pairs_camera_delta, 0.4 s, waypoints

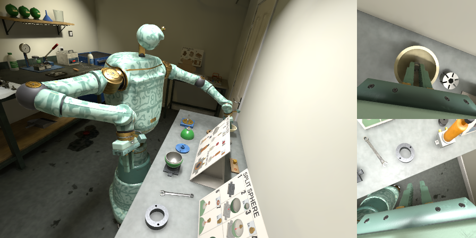R -198 194 671, 3 98 19, -32 19 -93, 19. L 436 76 1412, 25 87 43, -8 46 -88, 13. Base. Camera 733, 14 -87 -47

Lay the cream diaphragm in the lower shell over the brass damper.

R: position x=+0 y=+0 z=+0 | L: position x=-43 y=-102 z=-92 rotation rx=-2.4 ry=+14.3 rz=+8.0 grip=-13 | base forward=+0 left=+0 turn_left=+0.0
